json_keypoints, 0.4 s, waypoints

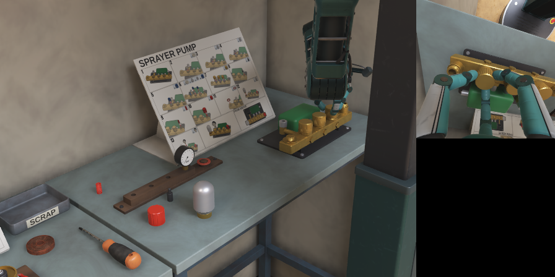R 312 -336 85, 1 0 -100, 20 98 0, 33, tips 0 -26 152, 21 12 152, -21 12 152. Base. Camera -556 896 707, 68 -59 -44, -67 -74 -3
{"arm": {"points": [311.1, -336.6, 204.8, 306.7, -362.2, 84.7, 317.1, -310.2, 85.0], "thumb": [0.0, -26.0, 151.7], "index": [20.8, 12.0, 151.8], "middle": [-21.2, 12.2, 151.8]}, "base": [0.0, 0.0, 0.000]}

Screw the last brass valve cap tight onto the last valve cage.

{"arm": {"points": [311.7, -336.4, 205.5, 295.9, -345.9, 85.5, 328.3, -327.1, 85.6], "thumb": [0.0, -14.0, 146.7], "index": [4.7, 3.0, 143.8], "middle": [-5.2, 3.3, 143.8]}, "base": [-0.2, 0.0, 0.000]}
